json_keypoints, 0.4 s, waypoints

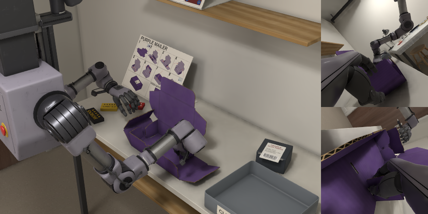R 591 -108 778, 45 12 -89, -10 99 9, 5, tips 16 46 124, 22 59 124, 5 73 122, -13 70 122, -33 72 109. L 529 221 869, 9 -60 -79, 0 80 -61, 52, tips 15 -14 125, 24 -80 125, 5 -80 125, -14 -80 122, -35 -81 110. Base. Camera -386 -1232 1872, 52 69 -50, 79 -61 -2
{"right": {"points": [536.9, -123.5, 884.4, 591.8, -120.8, 777.0, 589.4, -96.2, 779.3], "thumb": [16.2, 46.0, 123.8], "index": [21.5, 58.8, 123.8], "middle": [5.0, 72.8, 121.8], "ring": [-12.8, 69.8, 122.3], "little": [-33.4, 72.4, 109.3]}, "left": {"points": [518.4, 293.1, 964.0, 529.1, 249.2, 847.3, 529.3, 192.2, 890.6], "thumb": [15.0, -13.7, 124.7], "index": [23.5, -80.2, 125.3], "middle": [5.0, -80.5, 125.2], "ring": [-13.8, -80.5, 121.9], "little": [-35.1, -80.8, 109.6]}, "base": [0.0, 0.0, 0.000]}

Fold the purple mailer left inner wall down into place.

{"right": {"points": [536.1, -122.0, 870.3, 589.4, -118.1, 762.4, 587.4, -98.3, 764.0], "thumb": [18.6, 61.4, 117.0], "index": [20.4, 41.5, 116.8], "middle": [5.0, 73.3, 121.7], "ring": [-13.1, 70.5, 122.0], "little": [-33.2, 72.6, 109.3]}, "left": {"points": [510.5, 250.4, 937.7, 535.6, 204.0, 824.1, 530.0, 147.7, 868.7], "thumb": [15.1, -13.4, 124.7], "index": [23.7, -79.9, 125.7], "middle": [5.0, -80.2, 125.2], "ring": [-14.2, -80.8, 121.8], "little": [-35.2, -81.3, 109.6]}, "base": [0.0, 0.1, 0.000]}
